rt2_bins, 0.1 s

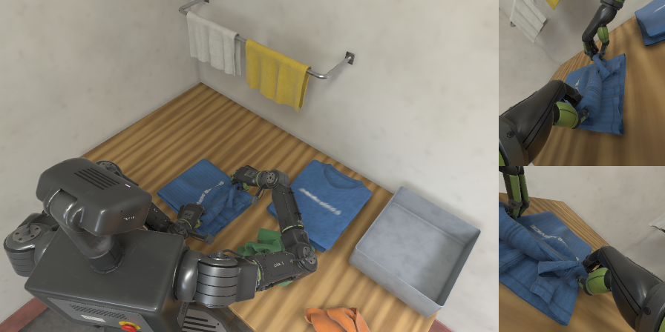R 545 -167 852, 15 28 -95, 41 85 32, 2, tips 16 44 122, 21 62 126, 4 61 125, -12 55 122, -27 57 109. L 377 -54 848, 31 0 -95, -95 3 -31, 1, tips 19 -44 122, 21 -62 126, 4 -58 125, -13 -54 122, -28 -56 109. Base. Camera -234 -342 1924, 64 11 -76, 17 -99 0

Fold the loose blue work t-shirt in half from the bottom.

0 128 128 128 128 128 128 255 127 120 131 128 132 129 128 131 129 128 130 128 128 130 128 128 128 128 128 128 128 255 127 136 131 128 124 130 128 125 129 128 126 128 128 126 128 128 128 128
